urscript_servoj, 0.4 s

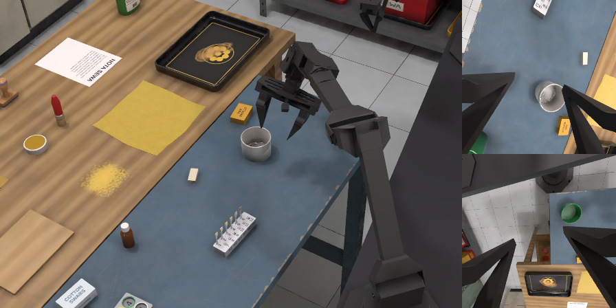R joints 50 8 77 -2 99 47, 311 -178 276, -1 -6 -100, -4 100 -6, 66. L joints 49 39 55 -21 93 -41, 446 129 141, 19 32 -93, 98 -4 19, 66. Camera -65 1333 1377, 33 -62 -71, -91 -42 -6
servoj([0.8757, 0.1316, 1.3399, -0.0297, 1.7282, 0.8273]) # right
rq_move(0) # right
servoj([0.8637, 0.6852, 0.9668, -0.3616, 1.6167, -0.7078]) # left
rq_move(0) # left

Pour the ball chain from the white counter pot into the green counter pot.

servoj([0.8644, 0.8344, 0.8294, -0.5261, 1.6238, -1.2892]) # left
